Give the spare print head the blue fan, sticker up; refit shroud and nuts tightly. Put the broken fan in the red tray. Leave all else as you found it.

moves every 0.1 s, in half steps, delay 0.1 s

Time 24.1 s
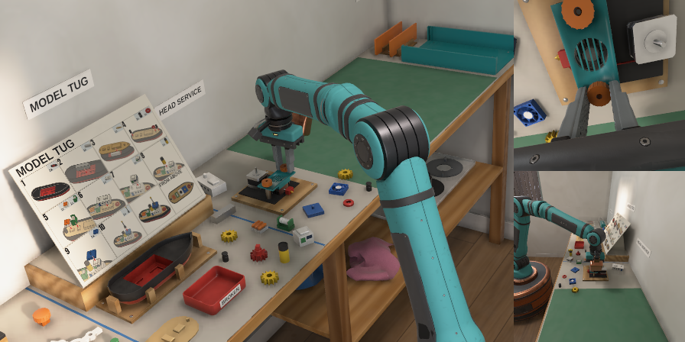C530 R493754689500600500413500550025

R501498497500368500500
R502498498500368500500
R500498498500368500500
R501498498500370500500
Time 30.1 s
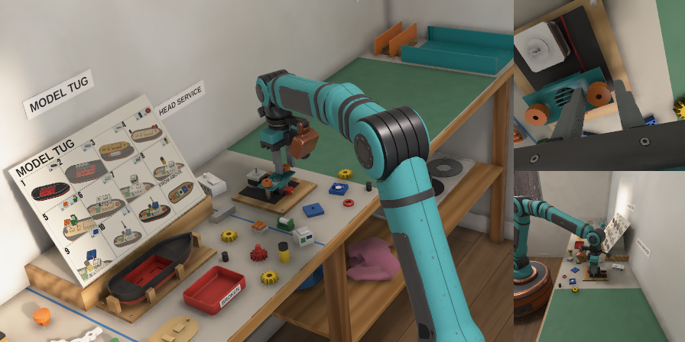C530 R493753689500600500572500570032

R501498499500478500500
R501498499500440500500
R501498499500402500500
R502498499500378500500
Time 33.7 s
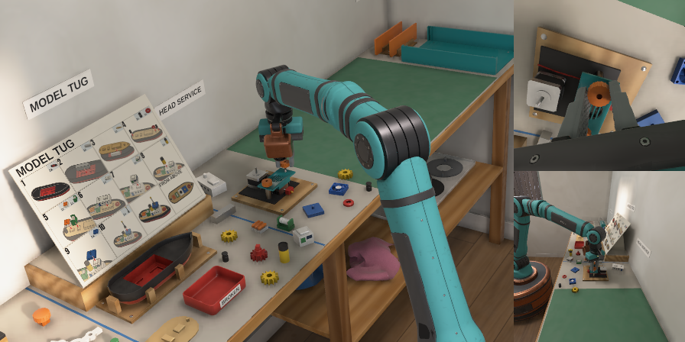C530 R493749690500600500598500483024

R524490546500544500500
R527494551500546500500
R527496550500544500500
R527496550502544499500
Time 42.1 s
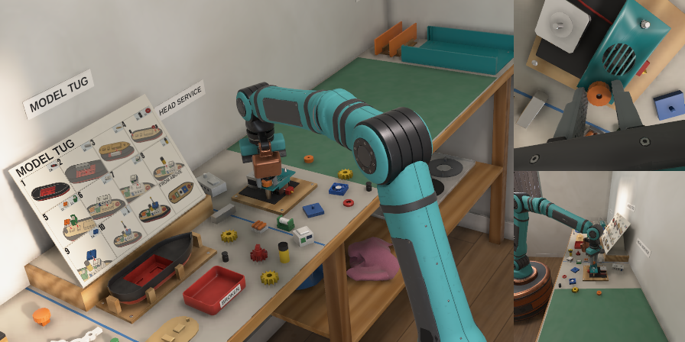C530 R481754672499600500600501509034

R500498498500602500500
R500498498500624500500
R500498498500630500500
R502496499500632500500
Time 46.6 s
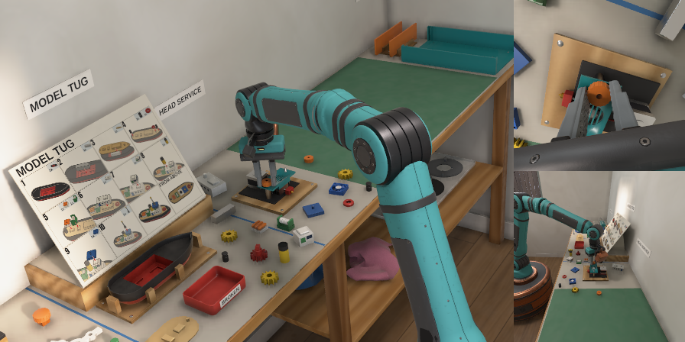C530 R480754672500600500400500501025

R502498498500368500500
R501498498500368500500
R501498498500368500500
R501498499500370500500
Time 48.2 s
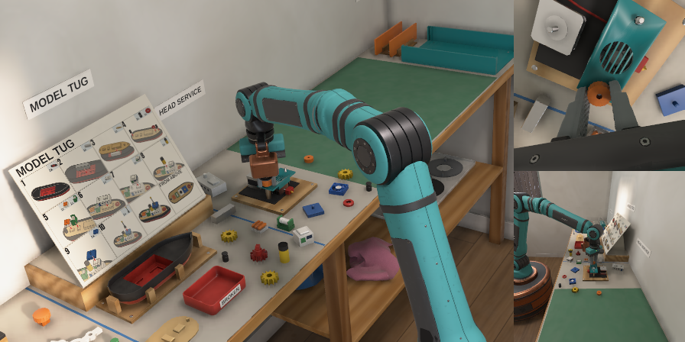C530 R480754672500600500600500510025

hold
hold
R502498498500516500510
R502498498500536500509
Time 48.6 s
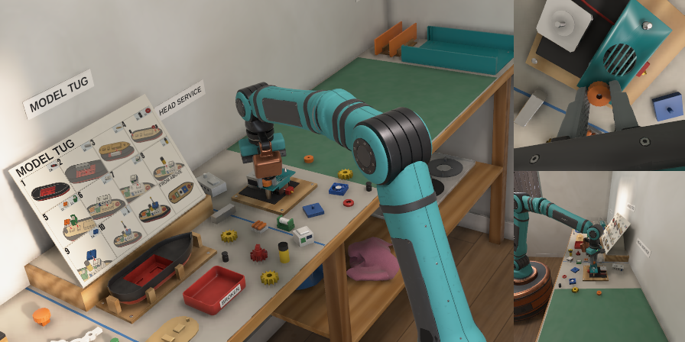C530 R480754672500600500599500515025

R500498498500574500500
R500498498500604500500
R500498498500626500500
R502498500500630500500
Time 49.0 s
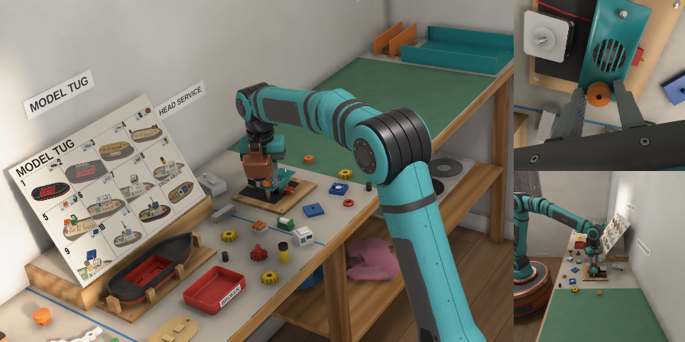C530 R481754672500600500597500476034

R502496499500632500500
R502496499500632500500
R501496498500632500500
R501498498500630500500
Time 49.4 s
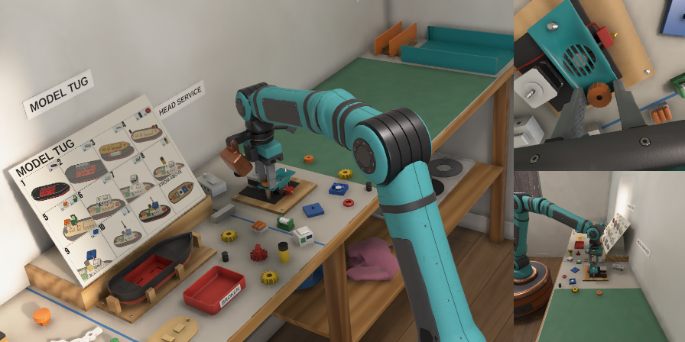C530 R481754672500600500538500408034

R501498498502630501500
R500498498502632500500
R500496498502632500500
R501496497500632500500
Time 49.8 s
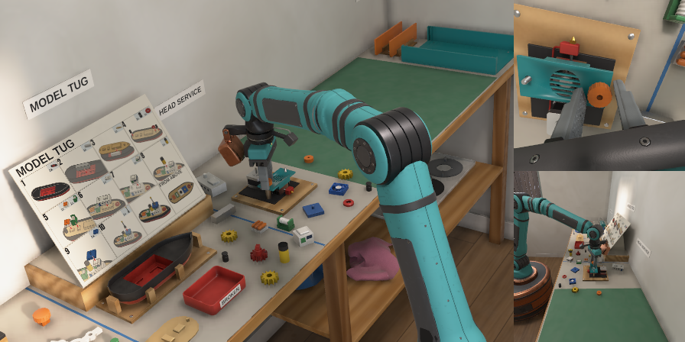C530 R481754672500600500467500406034

R502498499500630500500
R501498499500630500500
R501498498500630500500
R501496498500632500500
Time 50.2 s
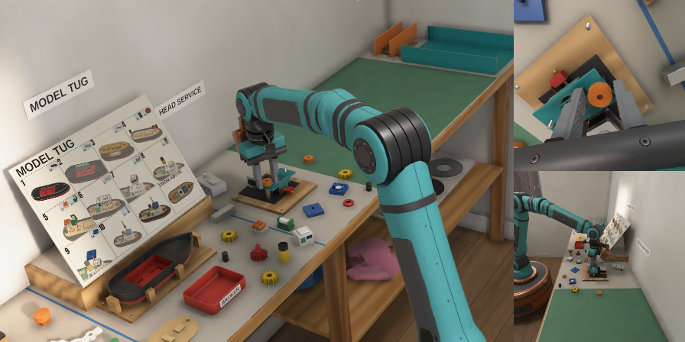C530 R481754672500600500408500461034

R500496498500632498500
R500498498500632498500
R500498498500632500500
R502498499500630500500
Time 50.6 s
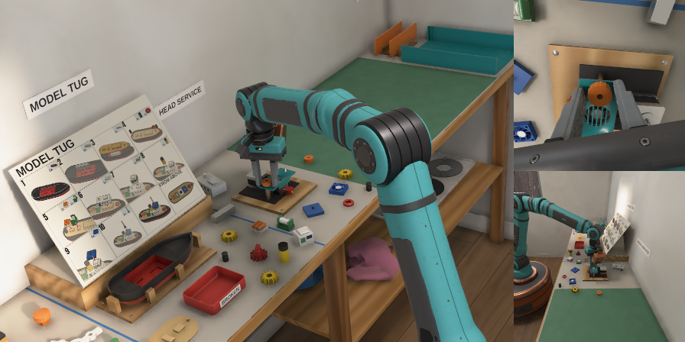C530 R481754672500600500409500542034

R502496499502630499500
R501498498501630498500
R501498498500632500500
R501498498500632500500
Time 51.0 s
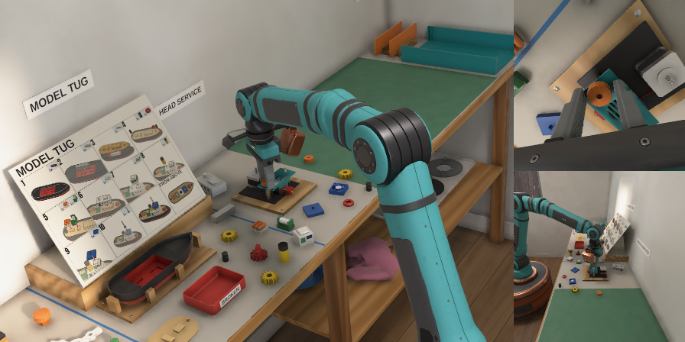C530 R481754672500600500470500595034

R500496500500632500500
R500496498500624500500
R501498497500584500500
R502498499500540500500
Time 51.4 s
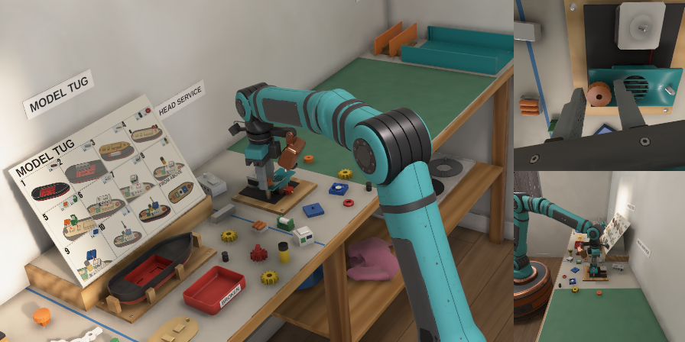C530 R480754672500600500550500587034

hold
hold
hold
R500498497500484500486
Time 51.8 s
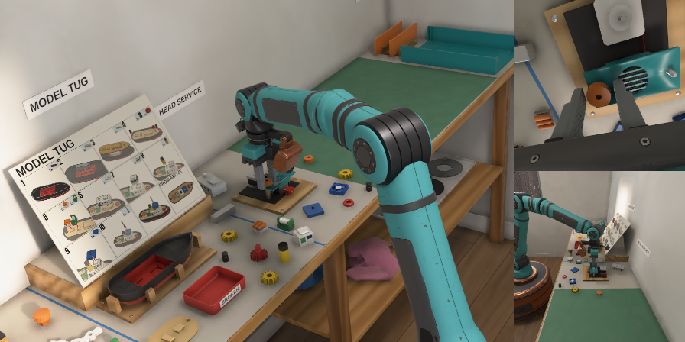C530 R481754672500600500564500576034

R500498497500464500500
R502498499500428500500
R502498499500398500500
R502498499500376500500
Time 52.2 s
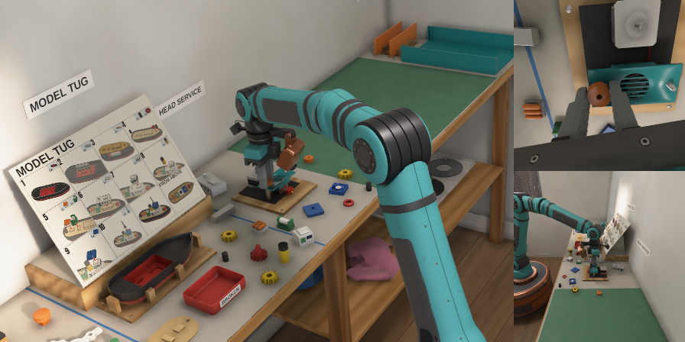C530 R480754672500600500539500592025

R501498497500370500500
R502498498500368500500
R502498498498368500500
R501498498498368499500
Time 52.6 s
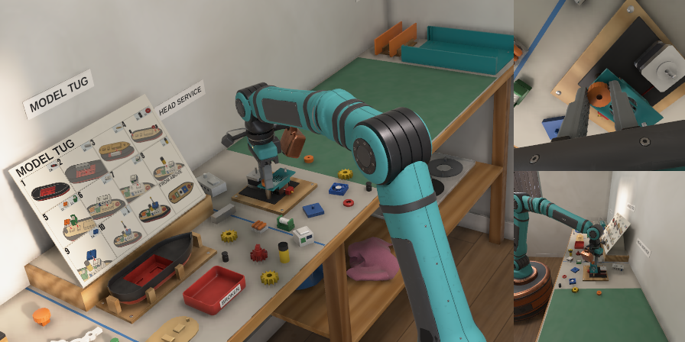C530 R480754672500600500460500592025

R501498498500370500500
R501498499500370500500
R502498499500370500500
R502498499500368500500
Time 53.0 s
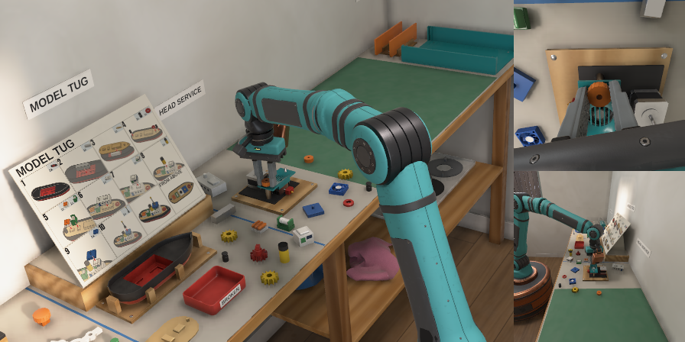C530 R480754672500600500405500532025

R502498498500368500500
R502498498500368500500
R502498498500368500500
R501498498500368500500
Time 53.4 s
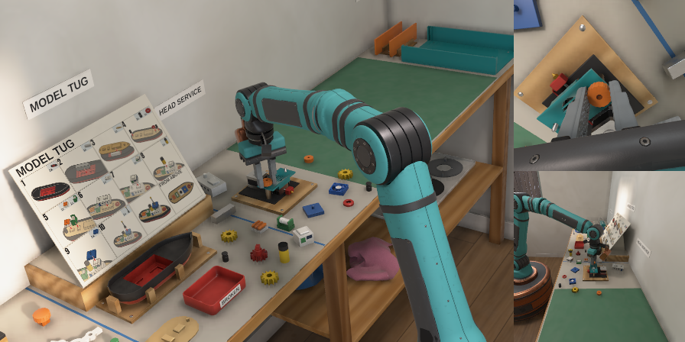C530 R480754672500600500413500451025

R501498498500368500500
R501498499500370500500
R502498499500370500500
R502498499500368500500
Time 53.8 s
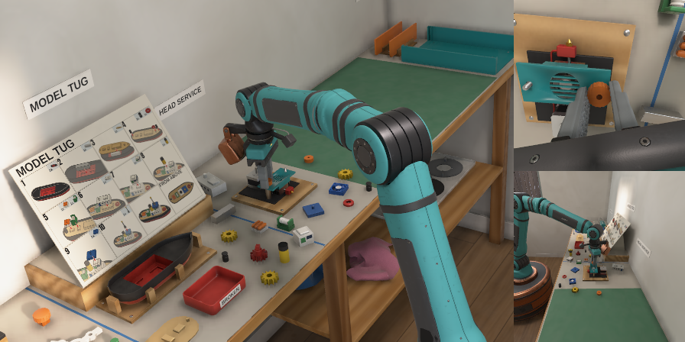C530 R480754672500600500477500403025

R502498498500368500500
R502498498500368500500
R502498499500370500500
R501498498500368500500
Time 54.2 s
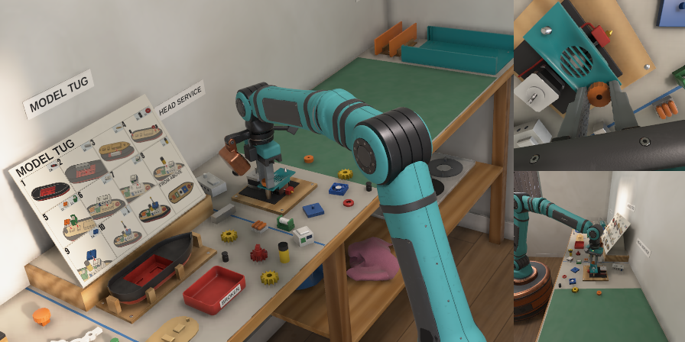C530 R480754672500600500557500418025

R501498498500368500500
R502498499500368500500
R502498499500376500500
R501498498500416500500
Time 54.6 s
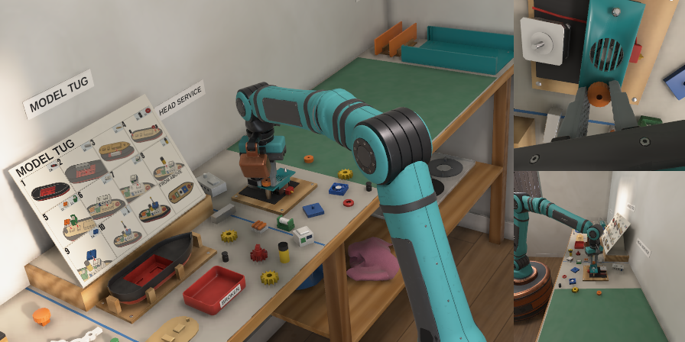C530 R480754672500600500599500487025

R502498498500460500500
hold
hold
hold
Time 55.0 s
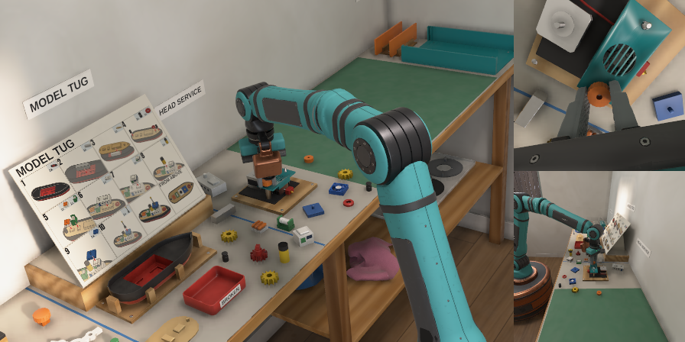C530 R480754672500600500599500514025

R502498498500514500510
R502498498500534500500
R500498498500572500500
R500498498500604500500
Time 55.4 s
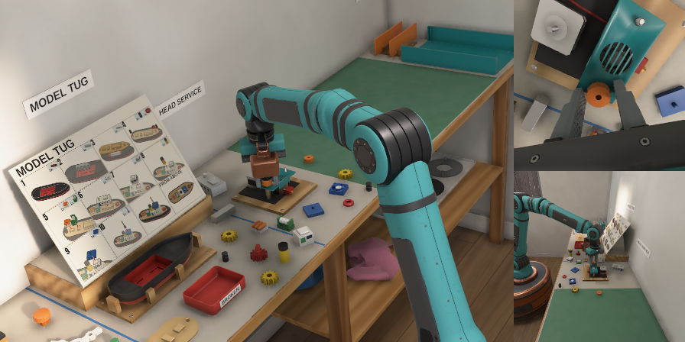C530 R481754672500600500600500501035

R500498498500624500500
R502498500500630500500
R502496499500632500500
R502496499500632500500
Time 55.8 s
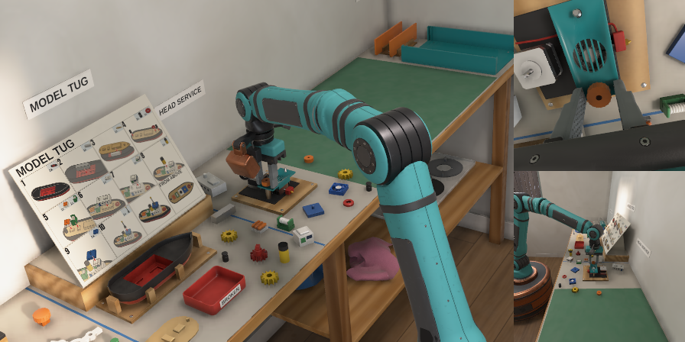C530 R481754672500600500573500431035

R501496498500632500500
R501498498500632500500
R501498498500632500500
R500498498502630500500
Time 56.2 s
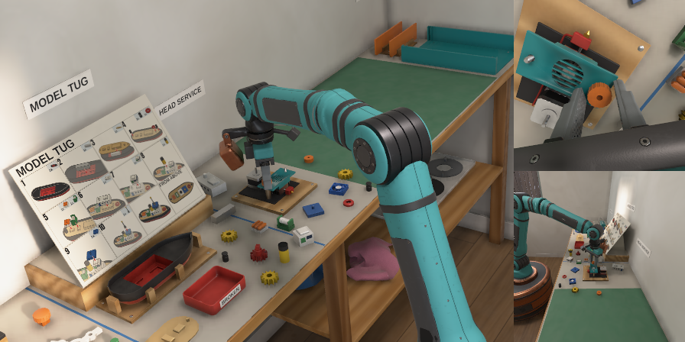C530 R481754672500600500497500400035

R500496498502630500500
R501496497502630499500
R502496499500632500500
R501498499500632500500
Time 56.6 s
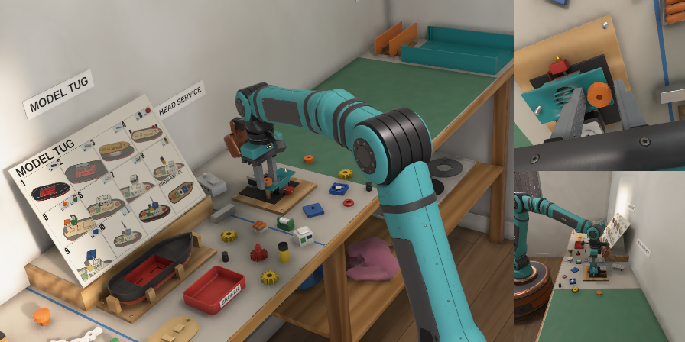C530 R481754672500600500425500434035

R501498498500632500500
R501498498500630500500
R500496498500630500500
R500496498500632500500
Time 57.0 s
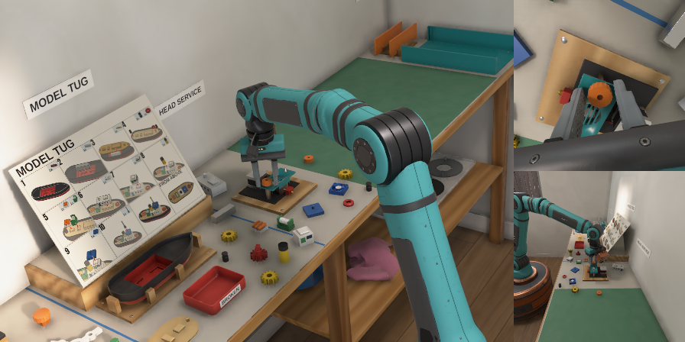C530 R481754672500600500402500522035

R500496498500632498500
R502496499499632498500
R502498499500630500500
R501498498500630500500
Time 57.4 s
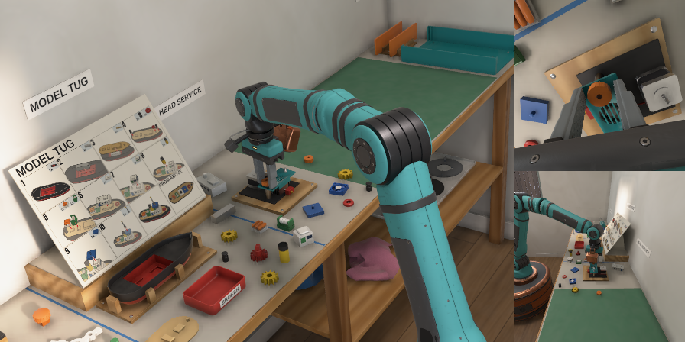C530 R481753672500600500451500587035

R501498498501632498500
R500496500501632498500
R500496498500632500500
R500496498500624500500
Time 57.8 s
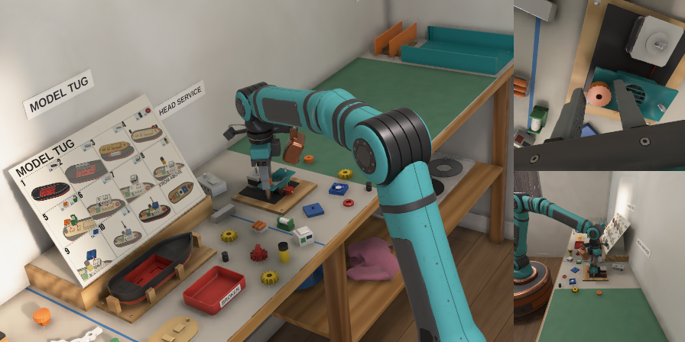C530 R481753672500600500532500595035

R501498497500584500500
R502498499500540500500
R502498499
hold
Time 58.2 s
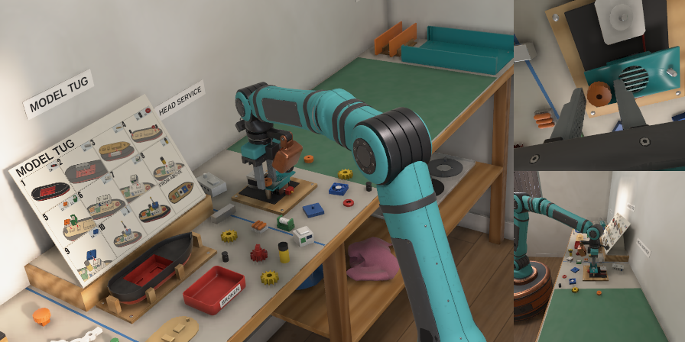C530 R481753672500600500565500576035

hold
R502498499500492500485
R502498499500478500500
R502498499500442500500
R502498499500404500500
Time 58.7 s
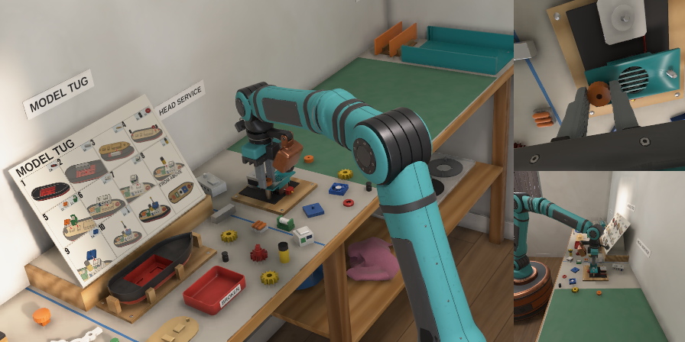C530 R481753672500600500561500580025

R502498499500378500500
R501498497500370500500
R500498498500368500500
R500498498500368500500
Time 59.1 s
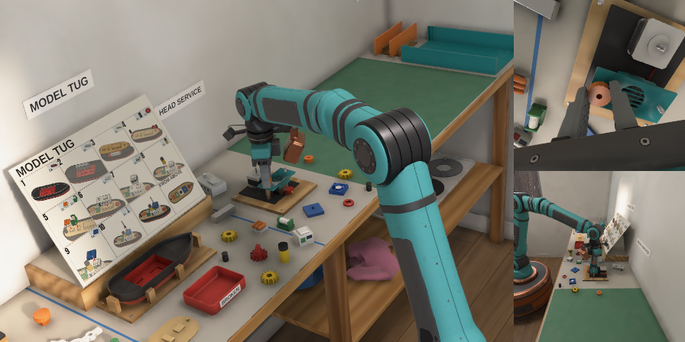C530 R481753672500600500497500600025

R500498498500368500500
R501498498500368500500
R501498498500368500500
R502498499500368500500
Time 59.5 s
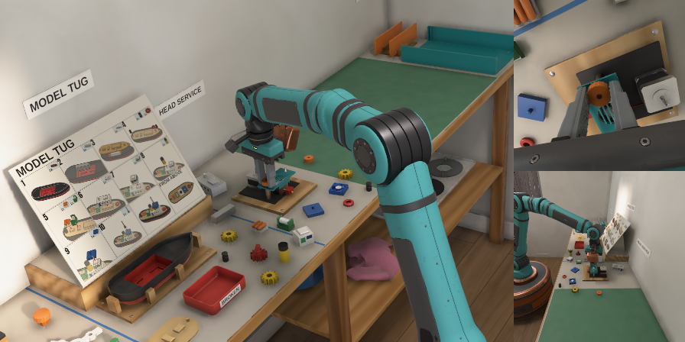C530 R481753672500600500424500565025

R501498497500370500500
R501498498500370500500
R502498498500368500500
R502498498500368500500
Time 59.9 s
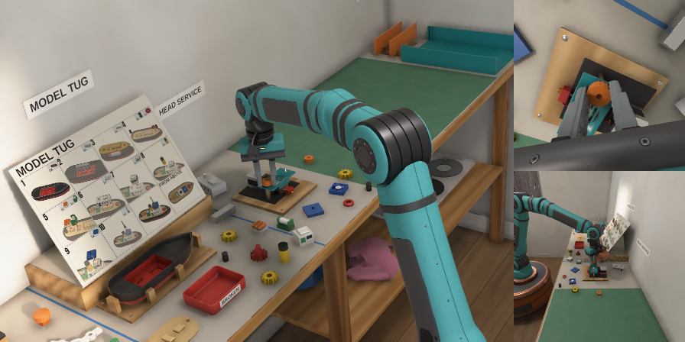C530 R480753672500600500403500477025

R501498498500368500500
R501498498500370500500
R501498499500368500500
R502498499500368500500
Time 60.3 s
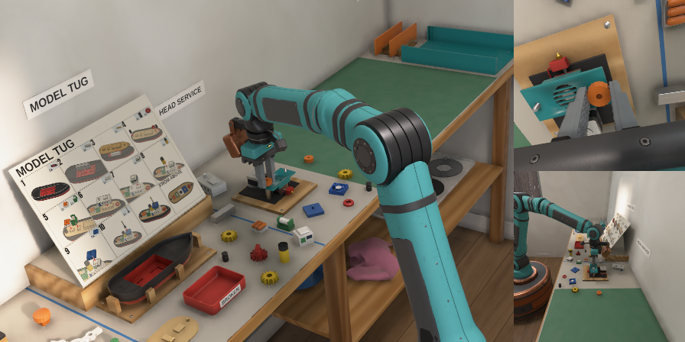C530 R480753672500600500443500418025

R502498499500368500500
R502496498500370500500
R502496498500370500500
R502494499500368500500
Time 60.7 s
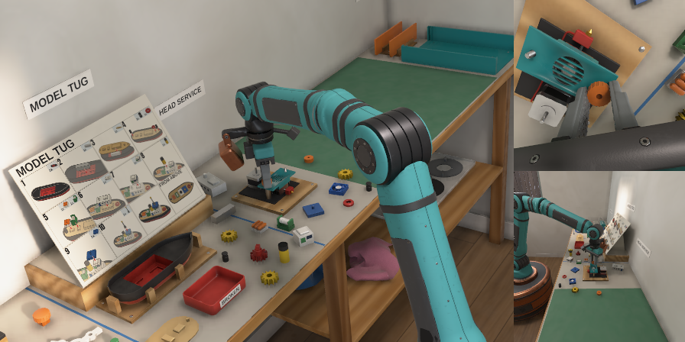C530 R480753672500600500523500403025

R503494499500368500500
R501492498500368500500
R502492499500370500500
R502494499500376500500
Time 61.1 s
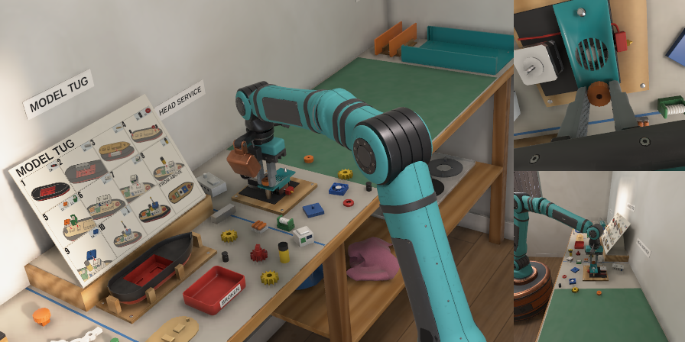C530 R480753672500600500587500451025

R502496499500416500500
R502498498500458500500
hold
R500498498
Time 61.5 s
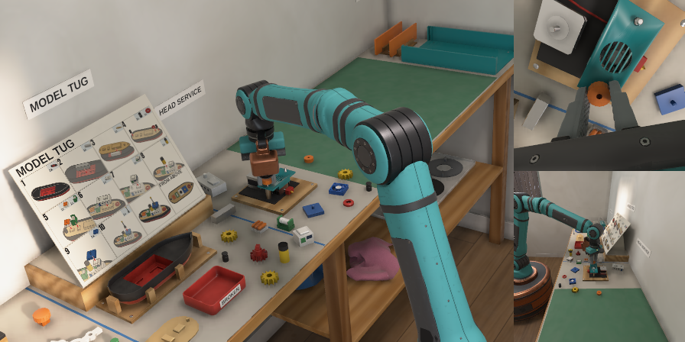C530 R481752672500600500600500507025

hold
R500494500500504500500
R504484500500518500500
R510472507500532500500
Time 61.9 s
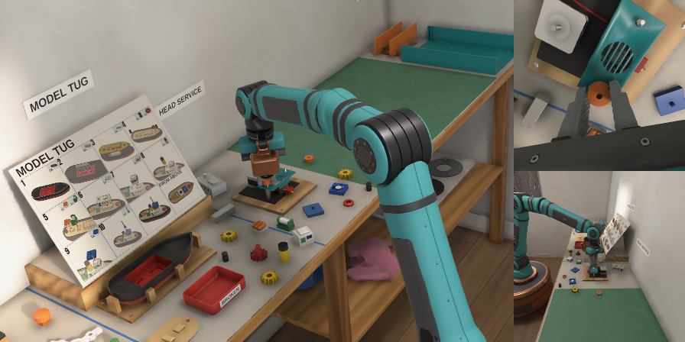C530 R480752672500600500600500508025

R527470527502544500500
R549476549502546500500
R568488568500548500500
R576494579500546500500
